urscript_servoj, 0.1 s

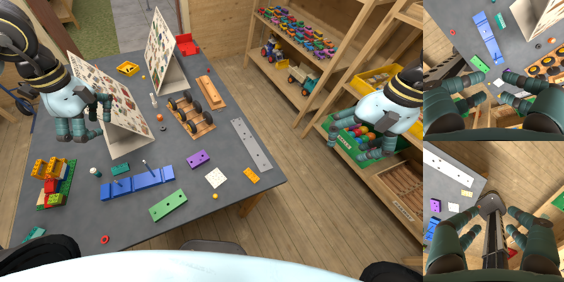R joints 108 78 -93 124 -74 101 -10, 364 -292 1127, -7 5 -100, -54 -84 0, 46, tips 19 -31 131, 19 31 131, -19 31 131, -19 -31 131. L joints 62 78 -42 127 -79 106 46, 362 288 1130, 0 -8 -100, 100 -5 0, 22, tips 19 19 109, 19 -19 109, -19 -19 109, -19 19 109. Torso joints 776. Base. Head 4 56. Camera 125 3 1464, 55 4 -83, 7 -100 0
servoj([1.8905, 1.3646, -1.6260, 2.1649, -1.2915, 1.7585, -0.1694]) # right
rq_move(150) # right
set_thumb([0.019, -0.031, 0.131]) # right
set_index([0.019, 0.031, 0.131]) # right
set_middle([-0.019, 0.031, 0.131]) # right
set_ring([-0.019, -0.031, 0.131]) # right
servoj([1.0802, 1.3591, -0.7407, 2.2178, -1.3829, 1.8491, 0.8076]) # left
rq_move(205) # left
set_thumb([0.019, 0.019, 0.109]) # left
set_index([0.019, -0.019, 0.109]) # left
set_middle([-0.019, -0.019, 0.109]) # left
set_ring([-0.019, 0.019, 0.109]) # left
set_torso([0.776])
set_base([0.000, 0.000, 0.0000])
set_head([0.0719, 0.9780])

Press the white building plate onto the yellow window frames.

servoj([1.8920, 1.3661, -1.6249, 2.1699, -1.2905, 1.7592, -0.1657]) # right
set_ring([-0.019, -0.031, 0.130]) # right
servoj([1.0789, 1.3658, -0.7390, 2.2213, -1.3797, 1.8457, 0.8059]) # left
rq_move(204) # left
set_ring([-0.019, 0.020, 0.109]) # left
set_base([0.020, -0.018, 0.0174])
